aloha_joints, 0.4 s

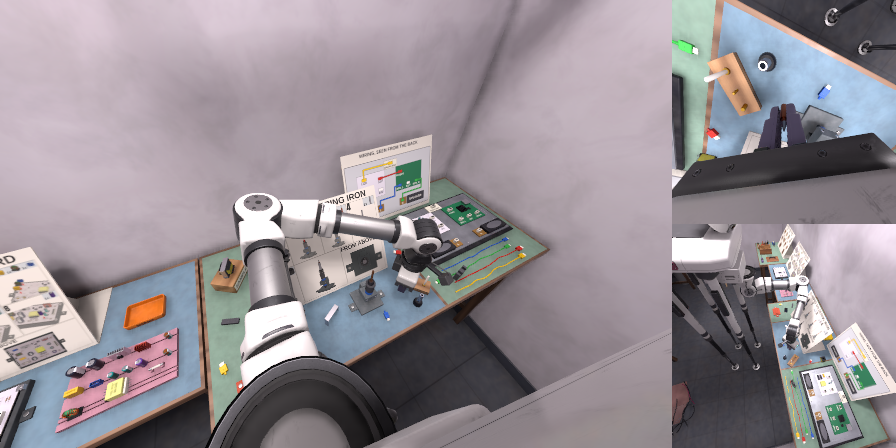R joints -10 90 101 120 95 81 -155, 508 -315 78, 0 1 -100, -70 71 0, 9. Torso joints 670. Base. Camera 247 -24 683, 67 -21 -71, -30 -95 0
[-0.168, 1.579, 1.767, 2.097, 1.663, 1.407, -2.712, 0.08, 0.670, 0.000, 0.000, 0.000]

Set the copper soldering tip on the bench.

[-0.153, 1.519, 1.860, 2.062, 1.758, 1.349, -2.700, 0.00, 0.670, 0.000, 0.000, 0.000]
